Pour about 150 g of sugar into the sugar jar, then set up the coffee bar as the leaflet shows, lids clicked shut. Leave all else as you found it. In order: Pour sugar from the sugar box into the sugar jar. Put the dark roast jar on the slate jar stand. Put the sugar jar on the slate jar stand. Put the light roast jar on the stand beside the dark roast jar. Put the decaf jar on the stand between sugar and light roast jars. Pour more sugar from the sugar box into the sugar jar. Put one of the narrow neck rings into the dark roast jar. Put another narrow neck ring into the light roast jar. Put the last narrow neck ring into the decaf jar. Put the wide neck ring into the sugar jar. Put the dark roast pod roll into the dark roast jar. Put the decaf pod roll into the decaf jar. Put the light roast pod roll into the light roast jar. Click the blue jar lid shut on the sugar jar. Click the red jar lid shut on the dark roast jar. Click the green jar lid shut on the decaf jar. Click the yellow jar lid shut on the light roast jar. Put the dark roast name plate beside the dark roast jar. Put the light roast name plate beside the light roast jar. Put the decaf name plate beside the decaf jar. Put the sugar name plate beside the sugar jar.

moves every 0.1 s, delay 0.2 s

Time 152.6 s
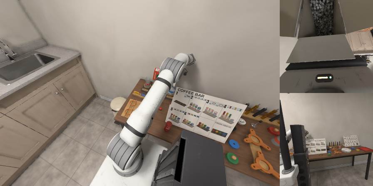C547 R555635433434572523468500405051e539568349 E434547

R505496498503500507500
R505496498503500507500
R504496499502500506500
R503497499501500505500
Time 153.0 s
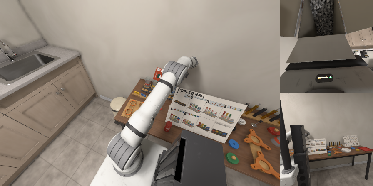C547 R557634432428564525468500405051e543572349 E434547

R502497498501500503500
R501498499501500502500
hold
hold
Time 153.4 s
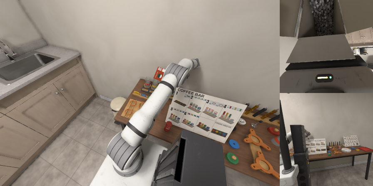C547 R558634432424560526468500405051e545575348 E434547

hold
hold
hold
hold
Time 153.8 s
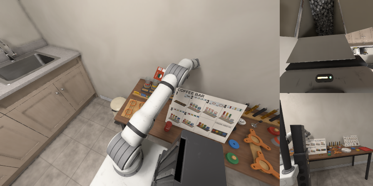C547 R558634432424560526468500405051e545575349 E434547

hold
hold
hold
hold
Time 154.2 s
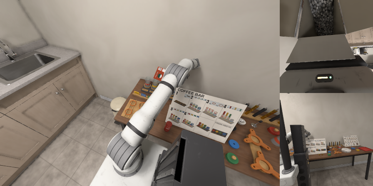C547 R558634432424560526468500405051e545575348 E434547

hold
hold
hold
hold
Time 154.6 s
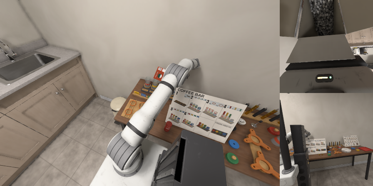C547 R558634432424560526468500405051e545575348 E434547

hold
R496500500498500496500
R493501502497500492500
R491500502497500490500
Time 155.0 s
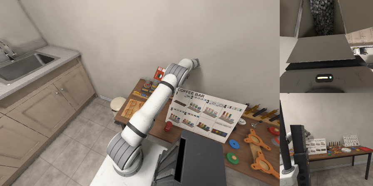C547 R558634432424560526468500405051e545575348 E434547

R492499502497500490500
R493496502496500490500
R493493502496499490500
R492491502497499490500
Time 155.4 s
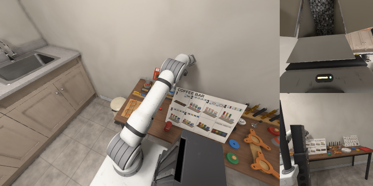C547 R555635433435572523467500405051e540569349 E434547

R493491501497500490500
R496493501
R499497500500500498500
R501499500500500500500
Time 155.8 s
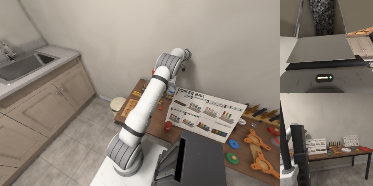C547 R552632434447583518468500405051e534562349 E434547

hold
hold
hold
hold
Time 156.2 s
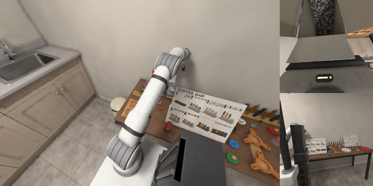C547 R552632434447583518467500405051e533562349 E434547

hold
hold
hold
hold
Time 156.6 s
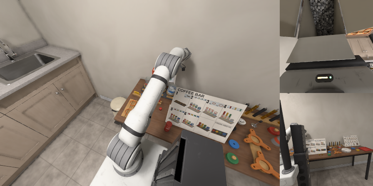C547 R552632434447583518468500405051e533562349 E434547

R502501499501500503500
R504503498502500506500
R505503498503500507500
R505502498503500507500
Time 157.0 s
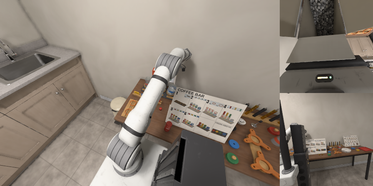C547 R552633434445581519468500405051e533562349 E434547

R504502498502500507500
R505502498502500507500
R505501498503500507500
R505501498503500508500
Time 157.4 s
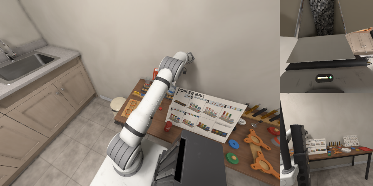C547 R554634434437575521468500405051e537566349 E434547

R505499498502500508500
R505497498502500507500
R505495497503500507500
R505496498503500508500
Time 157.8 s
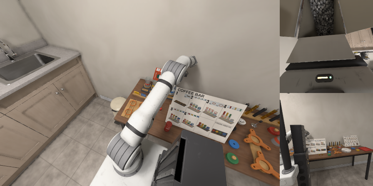C547 R556635433429567524468500405051e541571349 E434547

R505497498502500507500
R504496499502501505500
R501496499501501503500
R500498499
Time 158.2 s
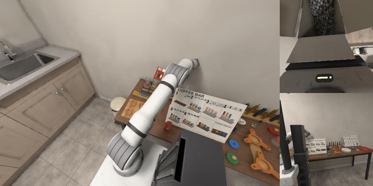C547 R558634432424559526468500405051e545575348 E434547

hold
hold
hold
hold
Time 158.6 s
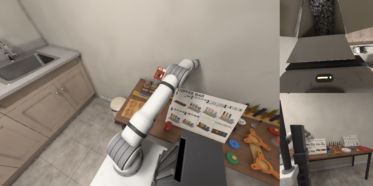C547 R559634432423558526467500405051e546576348 E434547

hold
hold
hold
hold
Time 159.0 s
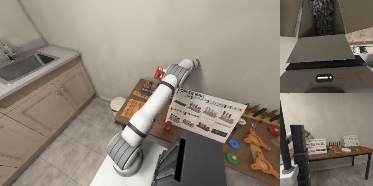C547 R559633432423558526467500405051e546576348 E434547

hold
hold
hold
hold
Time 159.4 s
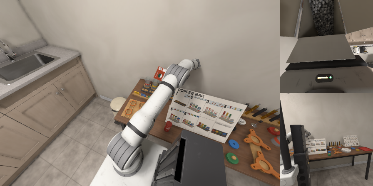C547 R559633432423558526467500405051e546576348 E434547

hold
hold
hold
hold
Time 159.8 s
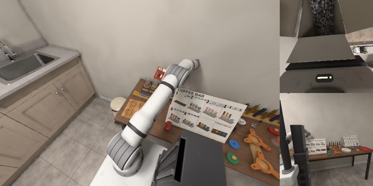C547 R559633432423558526467500405051e546576348 E434547

hold
hold
hold
R496500501499500496500
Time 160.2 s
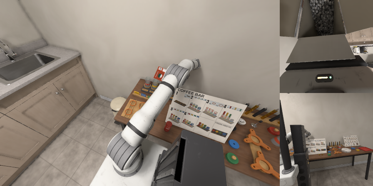C547 R559633432423558526467500405051e546576348 E434547

R492502502497499491500
R490501503497499489500
R492500502497500489500
R493497502496500489500
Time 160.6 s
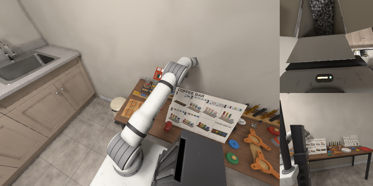C547 R557634433428565524468500405051e543573349 E434547

R492493502496500489500
R491492503496500489500
R493491502497500490500
R496493501498500494500
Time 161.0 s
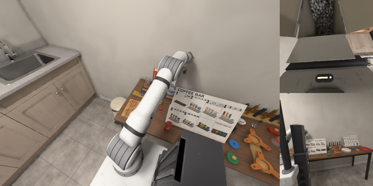C547 R553634434441578520468500405051e537566349 E434547

hold
hold
hold
hold
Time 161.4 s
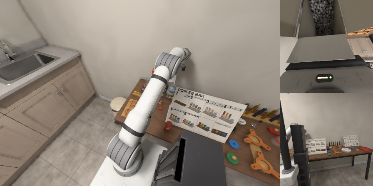C547 R552632434447583518467500405051e533562349 E434547

R496494501499500495500
R493490502497500490500
R488486503496500487500
R487486504495500486500
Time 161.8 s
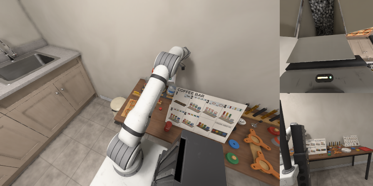C547 R550631435452586517468500405051e531561349 E434547

R486487505495500485500
R484489505495499484500
R484490505495499484500
R485491505495500485500
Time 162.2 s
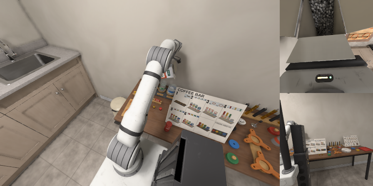C547 R545626436472595510467500405051e522555349 E434547

R486492505495500485500
R487493504495500485500
R487494504495500485500
R488494503495500485500
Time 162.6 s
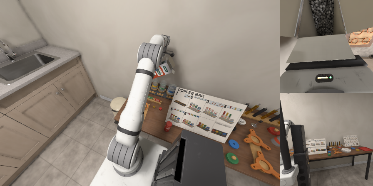C547 R539623439495600502468500405051e513552351 E434547

R490495503496499488500
R493496502498499492500
R497497501499500496500
hold
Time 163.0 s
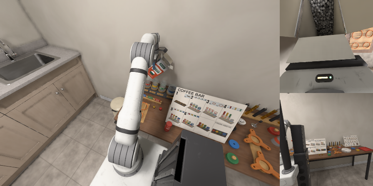C547 R535622440513599496468500405051e505552353 E434547

R500498499500500499500
hold
hold
hold
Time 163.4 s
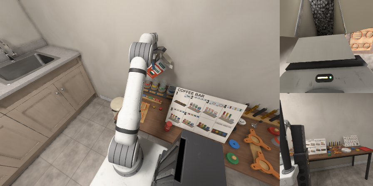C547 R534621440517598495468501405051e503552353 E434547

hold
B495500500
B485500500
B474500500
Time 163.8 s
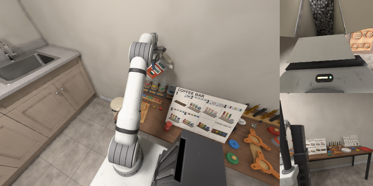C547 R534621440517598495468501405051e503552353 E434547

B465500500
B458500500
B454500501
B454500501
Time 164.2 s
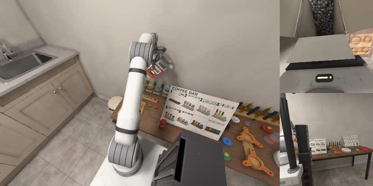C547 R534621440517598495468501405051e502552354 E434547

B458500501
B465500501
R499498500499500499500 B474500501
B486500501
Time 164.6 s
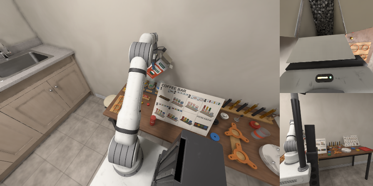C547 R534621440517599495468501405051e503552354 E434547

R498499501
hold
hold
hold
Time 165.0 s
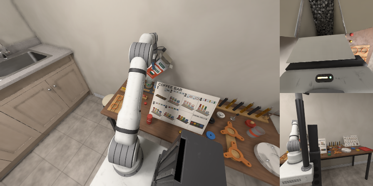C547 R534621440517598495468500405051e503552354 E434547

hold
R512502495499500497500 B500500500
R526506490497501493500
R540510484496502490500
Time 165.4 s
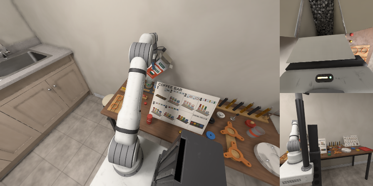C547 R535622440518598495468500405051e504552354 E434547

R546513482495502488500
R551513480495502487500
R553514480495502487500
R553514479495502487500
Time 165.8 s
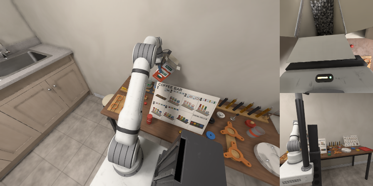C547 R552627433532594488465499406051e507553354 E434547

R552514479495502486500
R552513480494502486500
R552513480494502486500
R552514480495502486500
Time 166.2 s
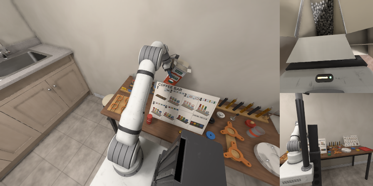C547 R575633425548585480462500407051e514556354 E434547

R552514480495502486500
R551515481495502487500
R549520484495501489500
R545528489497501491500
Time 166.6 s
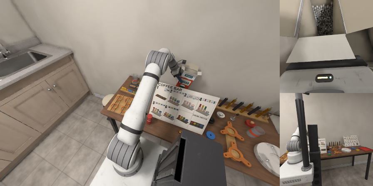C547 R595639417561574473460500408051e522562355 E434547

R539535494498501494500
R531538499
R523536502
R513528502
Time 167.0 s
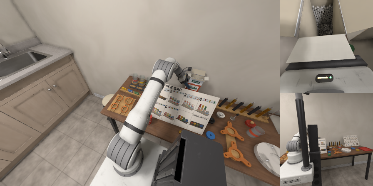C547 R616653412569565468458500409051e531575358 E434547

R504520501
R499513500
R499510500
R499506500
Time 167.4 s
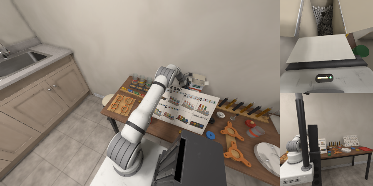C547 R621665413569565468458501409051e536586360 E434547

hold
hold
R500498500500500499500
hold
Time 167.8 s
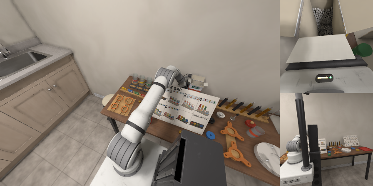C547 R621667413569565468458501409051e536588361 E434547

hold
R500499500500500500525
hold
hold
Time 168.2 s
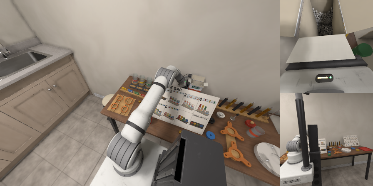C547 R621667413570565468458501409051e536588361 E434547

hold
hold
hold
R496497502
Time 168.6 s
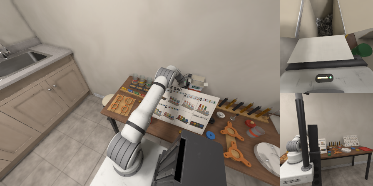C547 R621667413569565468458501409076e537588361 E434547

R489490505
R482483508
R478480510
R479481509
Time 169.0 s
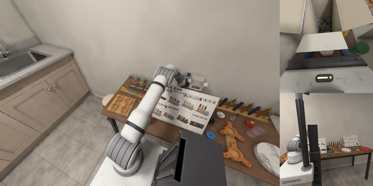C547 R618664414570564468458501409076e535587361 E434547

R483485507
R490490504
hold
hold
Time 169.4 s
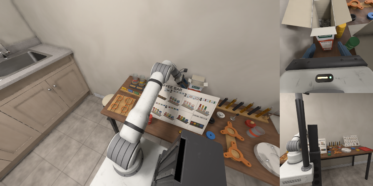C547 R610657418570565469458501409076e530581362 E434547

hold
hold
R489493503500497501497
R477486507501494503500
R464479510501491505500
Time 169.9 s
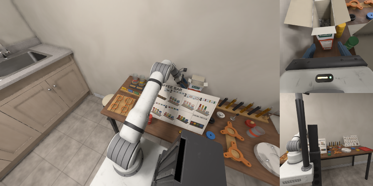C547 R609656418569565468458501409076e529581362 E434547

R455479510501490507500
R449480509501489509500
R446483507501488509500
R445487504501487509500
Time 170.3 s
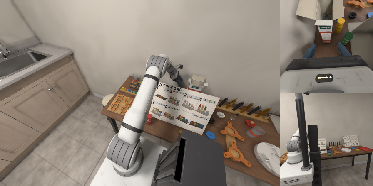C547 R595649422568569478469499405073e521568359 E434547

R444491502500487509500
R443493500499488510500
R442496500499488510500
R442497499499488510500
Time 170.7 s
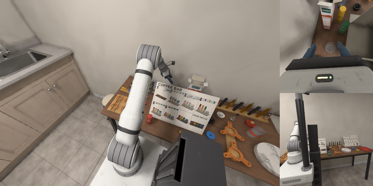C547 R575644424563577489486498401073e510553352 E434547

R442497498499488509500
R443498496499487509500
R443500494499487510500
R443503490498487510500
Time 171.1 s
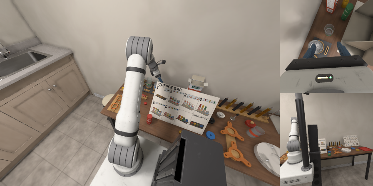C547 R547642423552586500507496400073e500543346 E434547

R444505487498486510500
R445507483498486510500
R447510480497487509500
R449513476496487509500
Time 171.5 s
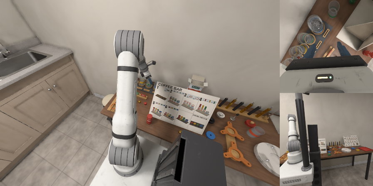C547 R522643419538592507528496404073e492537339 E434547

R451515473496486509500
R454517469496486509500
R457520467496487509500
R460522465496488508500
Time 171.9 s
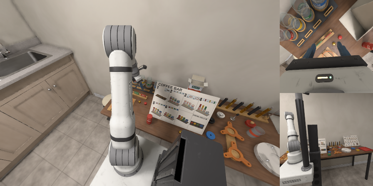C547 R500648409525596510547497412073e486532333 E434547

R464524462495488507500
R467525460495488507500
R470525460495488507500
R473524462496489506500
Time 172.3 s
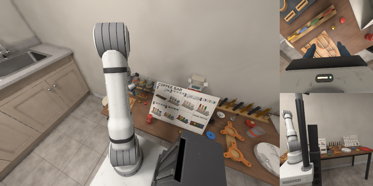C547 R484656396513599508562498421073e481530330 E434547

R477521466496491505500
R483516474497493504500
R488511483498495503500
R494506491
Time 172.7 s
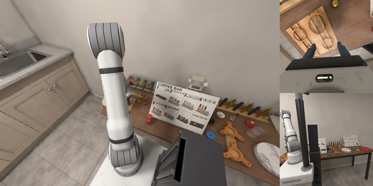C547 R471668378503600502575499434073e477530330 E434547

hold
hold
hold
hold
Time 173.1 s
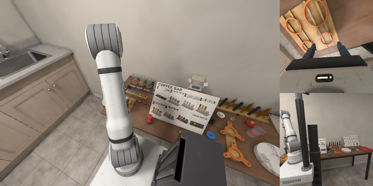C547 R467671374500600500578500438073e476531330 E434547

R501511500
R502522500
R502526501
R501523500
R501520499
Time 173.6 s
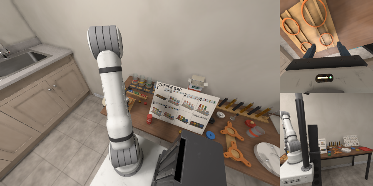C547 R468676374500600500578500437073e475534335 E434547

R501517500
R500510501
R500503500
hold
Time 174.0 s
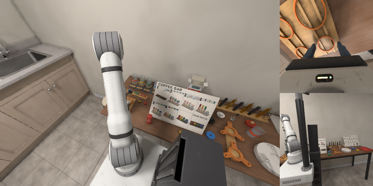C547 R468685374500600500578500437073e474539342 E434547

R500500500500500500460
R500500500500500500460
R500500500500500500460
R500499500500500500460
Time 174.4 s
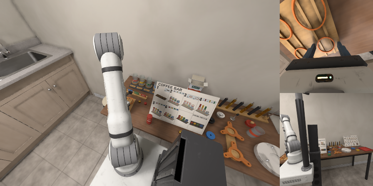C547 R468686374500600500578500437073e474540343 E434547

R500500500500500500460
R500500500500500500490
R500500500500500500490
R500500500500500500490
